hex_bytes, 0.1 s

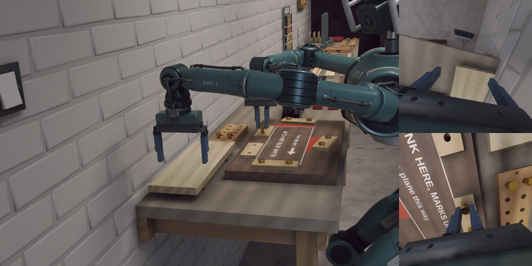R 192 450 1684, 0 100 2, -95 0 31, 19. L -70 396 1211, 1 100 1, -95 0 30, 110. Base. Camera 523, -2 27 96, 100 6 0

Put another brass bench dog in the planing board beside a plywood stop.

7FF800845800800800E97800800800800800800000800800800
